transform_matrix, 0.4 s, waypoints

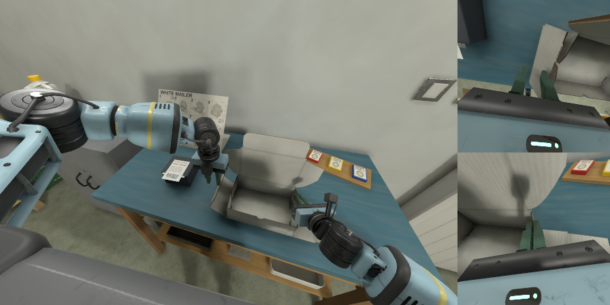R 513 -173 61, 88 23 -42, 26 -97 0, 2. L 486 143 116, -1 -5 -100, -8 -100 5, 28. Base. Camera 146 17 563, 74 15 -65, 20 -98 0
right matrix: 0.409 0.255 0.876 0.513 0.104 -0.967 0.233 -0.173 0.907 -0.004 -0.422 0.061; gripper: 0.002
left matrix: 0.997 -0.077 -0.008 0.486 -0.077 -0.996 -0.047 0.143 -0.005 0.047 -0.999 0.116; gripper: 0.028
base: 0.000 0.000 0.000

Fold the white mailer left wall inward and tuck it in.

right matrix: 0.428 0.260 0.865 0.515 0.115 -0.966 0.233 -0.173 0.896 0.000 -0.444 0.046; gripper: 0.000
left matrix: 0.997 -0.076 -0.026 0.492 -0.080 -0.976 -0.203 0.085 -0.010 0.204 -0.979 0.109; gripper: 0.062
